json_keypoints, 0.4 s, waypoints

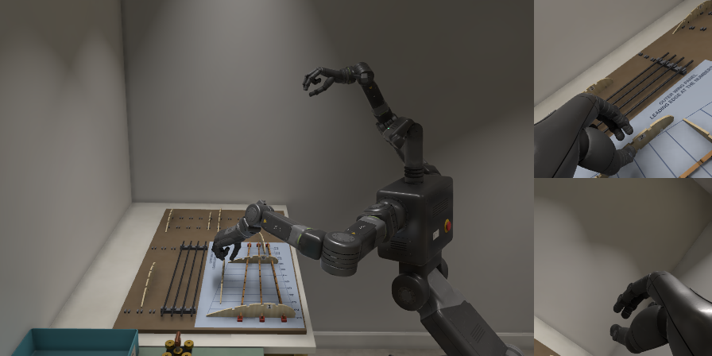R 475 46 599, 46 54 -71, 45 54 71, 14, tips 15 32 125, 23 62 125, 7 61 125, -10 40 66, -22 40 59. L 433 521 98, 16 -16 -97, -88 -47 -7, 14, tips 15 -33 124, 24 -61 126, 7 -61 125, -10 -40 66, -22 -39 60. Base. Camera -537 1525 820, 60 -74 -31, -77 -64 4
{"right": {"points": [420.1, -18.6, 683.5, 467.6, 36.5, 586.5, 483.2, 55.1, 610.8], "thumb": [14.7, 31.9, 124.6], "index": [23.3, 61.6, 125.2], "middle": [6.7, 60.9, 125.1], "ring": [-9.8, 40.5, 65.7], "little": [-21.5, 39.6, 59.1]}, "left": {"points": [414.3, 540.7, 215.3, 418.4, 513.5, 97.3, 448.0, 529.2, 99.5], "thumb": [14.7, -32.7, 124.2], "index": [24.0, -61.4, 125.7], "middle": [6.6, -61.2, 125.5], "ring": [-9.7, -40.1, 65.8], "little": [-21.7, -39.3, 59.8]}, "base": [0.0, 0.0, 0.000]}

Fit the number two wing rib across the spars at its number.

{"right": {"points": [420.9, -18.9, 682.8, 468.2, 36.2, 585.6, 484.0, 54.8, 610.1], "thumb": [14.7, 31.9, 123.9], "index": [23.5, 62.0, 125.4], "middle": [6.7, 61.4, 125.1], "ring": [-9.9, 40.9, 65.1], "little": [-21.3, 39.5, 58.9]}, "left": {"points": [407.5, 559.7, 197.7, 419.3, 533.8, 79.9, 444.4, 556.5, 82.3], "thumb": [14.7, -32.9, 124.2], "index": [24.0, -61.0, 125.7], "middle": [6.6, -60.9, 125.1], "ring": [-9.8, -40.6, 64.9], "little": [-21.5, -39.4, 60.0]}, "base": [0.0, -0.1, 0.000]}
